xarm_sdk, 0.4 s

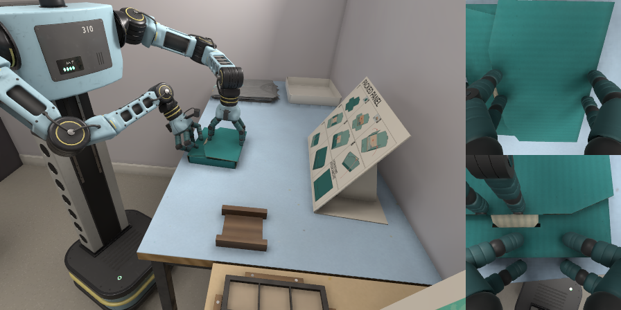R 385 177 18, 49 18 -85, 35 -94 0, 38, tips 19 -27 111, 19 27 111, -19 27 111, -19 -27 112. L 463 253 48, -5 -2 -100, 93 35 -6, 101, tips 19 60 132, 19 -57 132, -19 -57 132, -19 59 131. Base. Camera 910 -458 532, -42 72 -56, 85 52 3
right.set_servo_cartesian([385.1, 177.0, 18.4, -180.0, -31.4, 20.5])
right.set_gripper_position(290)
right.move_thumb(18.6, -27.1, 111.5)
right.move_index(18.6, 27.1, 111.4)
right.move_middle(-18.6, 26.9, 111.2)
right.move_ring(-18.6, -27.2, 111.5)
left.set_servo_cartesian([463.0, 252.7, 48.3, -176.8, 0.0, 110.8])
left.set_gripper_position(768)
left.move_thumb(18.6, 60.3, 131.7)
left.move_index(18.6, -56.8, 131.6)
left.move_middle(-18.6, -56.9, 131.9)
left.move_ring(-18.6, 59.2, 131.0)
base.move(0.0, 0.0, 0.0)

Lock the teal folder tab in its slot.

right.set_servo_cartesian([385.2, 177.9, 14.0, -180.0, -30.9, 20.5])
right.set_gripper_position(334)
right.move_thumb(18.6, -31.0, 113.4)
right.move_index(18.6, 31.2, 114.4)
right.move_middle(-18.6, 26.9, 111.1)
right.move_ring(-18.6, -27.7, 111.4)
left.set_servo_cartesian([460.3, 252.1, 45.1, -177.3, 0.1, 110.5])
left.move_thumb(18.6, 59.5, 131.9)
left.move_index(18.6, -56.4, 131.8)
left.move_middle(-18.6, -56.4, 132.1)
left.move_ring(-18.6, 57.5, 132.0)
